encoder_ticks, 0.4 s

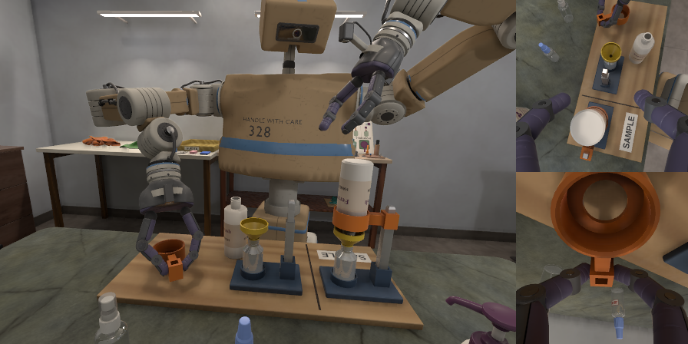R joints 86 29 -85 98 -64 -19 21, 494 -108 67, 38 34 -86, -67 74 0, 16, tips 0 -17 145, 0 16 145. L joints 139 45 -99 121 -58 28 -153, 376 140 311, 25 -48 -84, -91 -42 -2, 65, tips 0 41 146, 0 -40 147. Torso joints 400. Base. Camera 831 123 325, -94 -24 -23, -26 97 3
3022,2374,1079,3163,1322,1829,2284,16,0,-17,145,0,16,145,3629,2558,920,3421,1387,2368,309,65,0,41,146,0,-40,147,400,0,0,2048

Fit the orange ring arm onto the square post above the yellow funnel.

3155,2307,1114,3106,1231,2042,2151,2,0,-3,139,0,-5,136,3628,2559,920,3422,1387,2367,309,65,0,41,146,0,-41,147,400,0,0,2048
